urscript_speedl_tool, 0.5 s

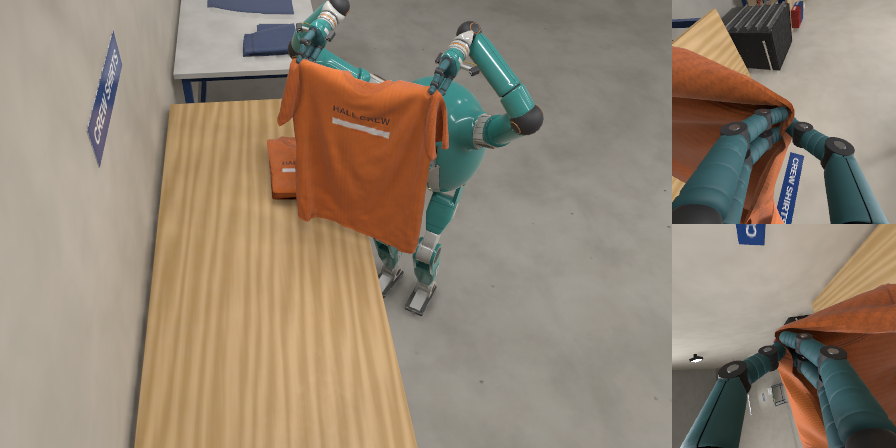R -77 911 1539, -46 32 -83, 15 95 28, 0, tips 0 -4 145, 12 3 147, -12 4 147. L 291 906 1387, -50 30 -81, -15 -95 -26, 0, tips 0 7 145, 12 -4 147, -12 -3 147. Base. Camera 2375, 2 72 70, 100 -3 0

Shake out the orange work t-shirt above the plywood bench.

speedl(in_tool([0.104, -0.011, 0.075, 0.06, -0.10, -0.03]), a=5) # right
rq_move(255) # right
set_thumb([0.000, 0.000, 0.000]) # right
set_index([0.000, 0.000, 0.000]) # right
set_middle([0.000, 0.000, 0.000]) # right
speedl(in_tool([-0.130, -0.026, -0.040, -0.06, 0.02, 0.00]), a=5) # left
rq_move(255) # left
set_thumb([0.000, 0.000, 0.000]) # left
set_index([0.000, 0.000, 0.000]) # left
set_middle([0.000, 0.000, 0.000]) # left
set_base([0.000, 0.000, 0.000])
